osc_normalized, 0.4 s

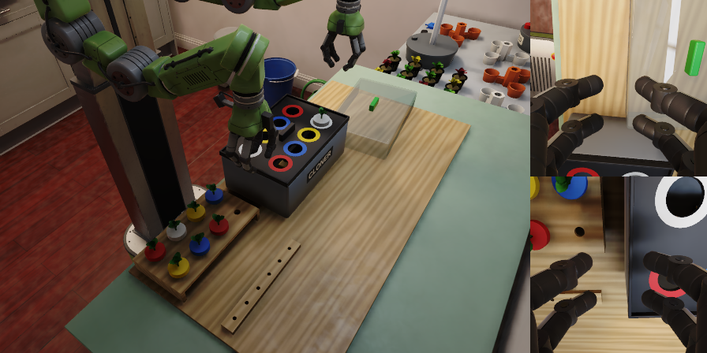R 522 -139 184, 0 1 -100, 0 100 1, 40, tips 19 -28 146, 18 28 146, -18 28 147, -18 -28 146. L 502 312 199, 0 0 -100, 100 8 0, 25, tips 19 20 146, 18 -20 146, -18 -21 146, -18 21 146. Base. Camera 934 -642 774, -43 56 -71, 82 58 -3

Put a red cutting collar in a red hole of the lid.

[-0.056, -0.507, -0.270, 0.000, 0.000, 0.000, 0.36, 0.000, 0.000, 0.000, 0.000, 0.000, 0.000, 0.000, 0.000, 0.000, 0.000, 0.000, 0.000, 0.000, -0.002, 0.001, 0.000, 0.000, 0.000, 0.61, 0.000, 0.000, 0.000, 0.000, 0.000, 0.000, 0.000, 0.000, 0.000, 0.000, 0.000, 0.000, 0.000, 0.000, 0.000]
